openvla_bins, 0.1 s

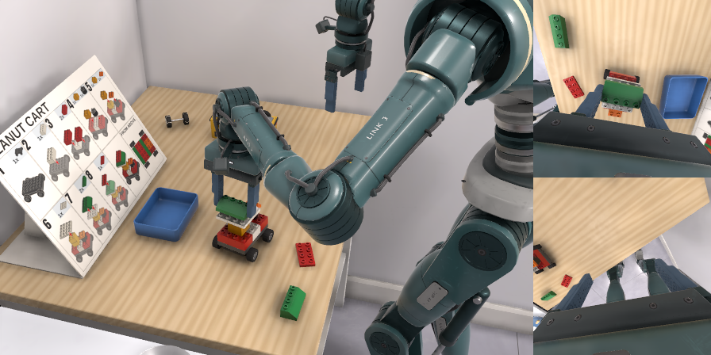R 173 -180 1307, -1 81 59, 61 -46 64, 110. L -61 52 1141, -5 85 53, -88 -29 38, 63. Base. Camera 840, 1 -81 -59

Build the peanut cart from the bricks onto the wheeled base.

128 128 128 128 128 128 255 128 128 128 128 129 129 117 128 128 128
